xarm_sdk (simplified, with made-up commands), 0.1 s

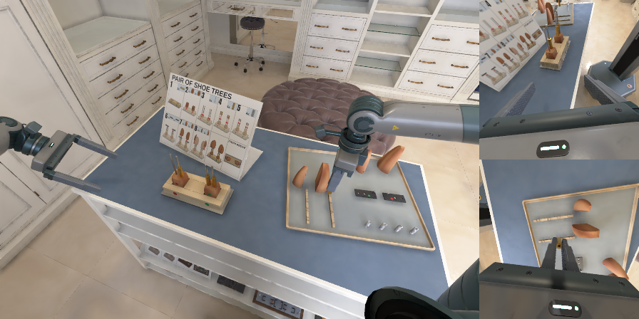R 445 -438 121, 0 -1 -100, 71 -70 1, 13. L 721 219 134, -24 -75 -62, -95 30 0, 128. Base. Head -19 46. Camera 132 -28 681, 65 -23 -72, -33 -95 0
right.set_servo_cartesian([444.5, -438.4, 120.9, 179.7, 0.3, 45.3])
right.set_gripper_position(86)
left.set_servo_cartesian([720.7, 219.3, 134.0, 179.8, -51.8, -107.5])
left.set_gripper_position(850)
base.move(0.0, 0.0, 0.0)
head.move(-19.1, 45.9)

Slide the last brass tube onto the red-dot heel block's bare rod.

right.set_servo_cartesian([473.4, -384.0, 136.6, 179.7, 0.1, 45.9])
right.set_gripper_position(44)
left.set_servo_cartesian([720.7, 219.2, 134.0, 179.8, -51.8, -107.5])
